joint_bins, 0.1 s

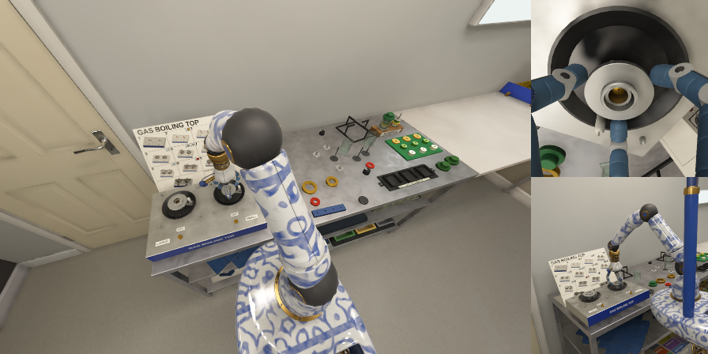R joints -26 29 -9 105 6 47 18, 491 143 971, 0 0 -100, 100 -8 0, 63, tips 0 -40 146, 33 19 147, -35 19 146. Torso joints 576. Base. Camera 13 128 1595, 61 -19 -77, -31 -95 0

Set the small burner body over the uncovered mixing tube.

130 126 129 125 128 134 125 144 128 124 128 132 130 128 124 131 128 128 128 128 128
